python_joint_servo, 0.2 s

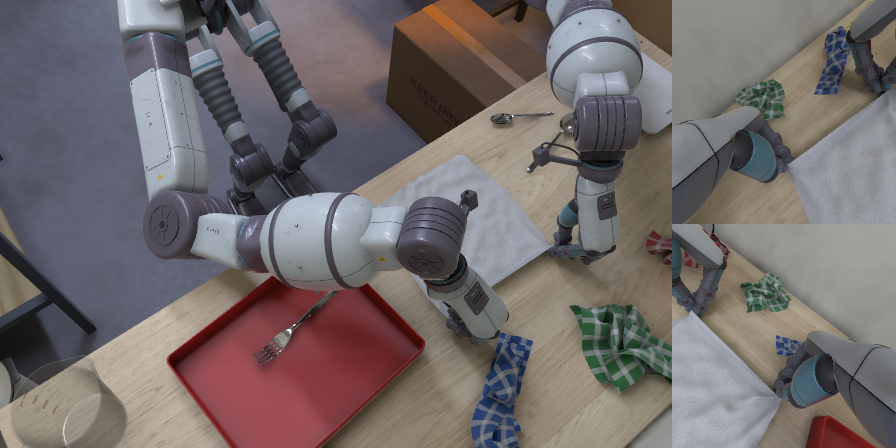R joints 102 25 -45 82 52 -94 28, 899 -104 879, -21 3 -98, 96 21 -20, 0, tips 22 55 152, 31 65 155, 6 59 153. L joints 119 35 -74 82 71 -77 35, 902 130 877, -21 -3 -98, -96 19 20, 0, tips 18 -61 150, 32 -63 155, 5 -63 155. Torso joints 278. Base. Camera 1067 -472 1790, -41 29 -87, 58 81 0
right.servo_j([1.785, 0.436, -0.784, 1.428, 0.900, -1.635, 0.486])
right.gripper.move(0.000)
right.move_thumb(0.022, 0.055, 0.152)
right.move_index(0.031, 0.065, 0.155)
right.move_middle(0.006, 0.059, 0.153)
left.servo_j([2.075, 0.619, -1.298, 1.426, 1.240, -1.349, 0.616])
left.gripper.move(0.000)
left.move_thumb(0.018, -0.061, 0.150)
left.move_index(0.032, -0.063, 0.155)
left.move_middle(0.005, -0.063, 0.155)
torso.move(0.278)
base.move(0.000, 0.000, 0.000)

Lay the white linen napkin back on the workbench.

right.servo_j([1.785, 0.436, -0.784, 1.428, 0.900, -1.635, 0.484])
right.gripper.move(0.013)
right.move_thumb(0.022, 0.037, 0.153)
right.move_index(0.031, 0.080, 0.155)
right.move_middle(0.006, 0.079, 0.155)
left.gripper.move(0.007)
left.move_thumb(0.023, -0.043, 0.152)
left.move_index(0.030, -0.080, 0.155)
left.move_middle(0.005, -0.077, 0.155)
